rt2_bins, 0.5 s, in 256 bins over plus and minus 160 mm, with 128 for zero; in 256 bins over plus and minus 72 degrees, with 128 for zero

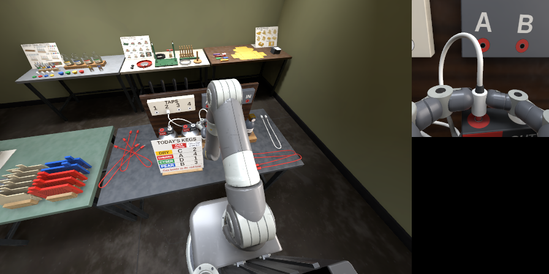R 701 -10 1011, 99 -13 -1, -13 -99 -1, 11, tips 0 -19 156, 30 95 176, 0 15 159, -30 107 171. Base. Camera 15 142 1668, 62 -12 -77, -19 -98 0

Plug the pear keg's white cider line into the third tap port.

0 128 127 123 128 128 128 255 128 128 128 128 128 128 128 128 128 128 128 128 128 128 128
